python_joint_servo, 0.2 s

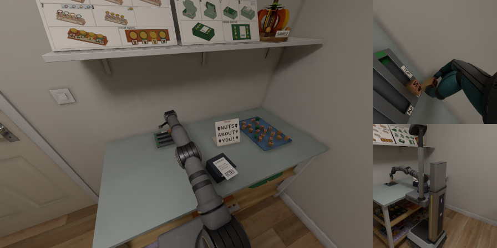R joints -3 68 -13 33 3 34 -1, 757 -25 85, 14 -18 -97, 99 0 14, 11, tips 13 23 104, 13 55 105, 6 38 53. Torso joints 472. Base. Camera 20 130 677, 74 -28 -61, -36 -93 0
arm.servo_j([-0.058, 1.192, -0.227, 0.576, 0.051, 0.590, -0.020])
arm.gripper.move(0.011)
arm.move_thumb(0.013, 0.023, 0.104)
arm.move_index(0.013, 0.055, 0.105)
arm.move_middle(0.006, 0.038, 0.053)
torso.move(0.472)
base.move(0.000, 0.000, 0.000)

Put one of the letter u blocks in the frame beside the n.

arm.servo_j([-0.054, 1.189, -0.224, 0.581, 0.053, 0.587, -0.025])
arm.gripper.move(0.000)
arm.move_thumb(0.013, 0.032, 0.101)
arm.move_index(0.014, 0.045, 0.102)
base.move(0.000, 0.029, 0.000)
